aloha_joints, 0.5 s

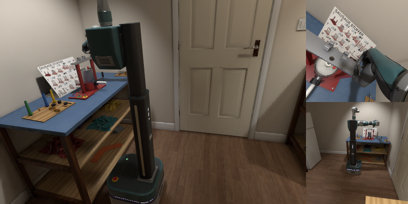R joints 90 84 -85 94 84 -59 11, 539 -452 1073, 0 0 -100, 100 2 0, 3, tips 17 33 106, 18 59 107, 7 45 65, -10 43 57, -21 41 52. Torso joints 740. Base. Camera -514 966 1349, 29 -86 -43, -96 -29 -7
[1.573, 1.464, -1.481, 1.645, 1.460, -1.027, 0.191, 0.04, 0.017, 0.033, 0.106, 0.018, 0.059, 0.107, 0.007, 0.045, 0.065, -0.010, 0.043, 0.057, -0.021, 0.041, 0.052, 0.740, 0.000, 0.000, 0.000]

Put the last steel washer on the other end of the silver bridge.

[1.551, 1.487, -1.484, 1.618, 1.465, -0.998, 0.156, 0.00, 0.018, 0.037, 0.104, 0.019, 0.055, 0.106, 0.007, 0.045, 0.065, -0.011, 0.043, 0.057, -0.021, 0.041, 0.052, 0.740, 0.000, 0.000, 0.000]
